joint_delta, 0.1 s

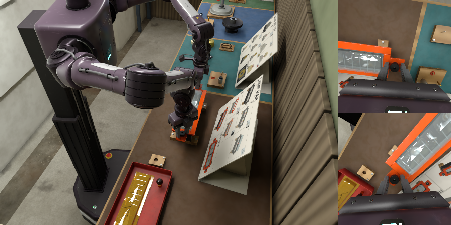R joints 107 32 -128 111 -58 3 -140, 422 -147 108, 0 0 -100, 82 57 0, 32. L joints 93 36 -110 94 -71 1 138, 488 170 107, 0 0 -100, 16 99 0, 32. Torso joints 825. Base. Camera 416 -850 950, -5 69 -72, 100 7 0

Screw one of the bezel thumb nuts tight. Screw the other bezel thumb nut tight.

R500500501499499501505487 L499499500499500500499486 B500500500
